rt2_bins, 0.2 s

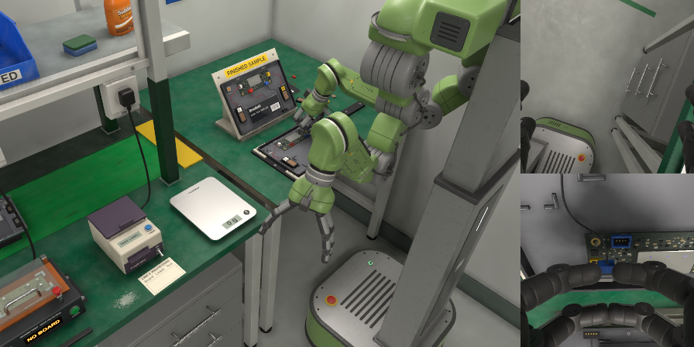R 480 -31 803, 34 -1 -94, 3 100 0, 7, tips 18 -11 131, 18 12 131, -18 7 130, -18 -6 130. L 58 508 967, -3 38 -93, 93 34 11, 126, tips 18 74 147, 18 -74 147, -18 -74 147, -18 74 147. Base. Camera -350 1060 1746, 52 -55 -65, -71 -71 3

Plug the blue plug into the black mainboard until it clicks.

0 122 136 128 127 131 127 255 128 128 128 128 128 128 128 128 128 128 128 128 128 128 128 128 128 128 0 128 128 128 128 128 128 128 128 128 128 128 128 128 128 128
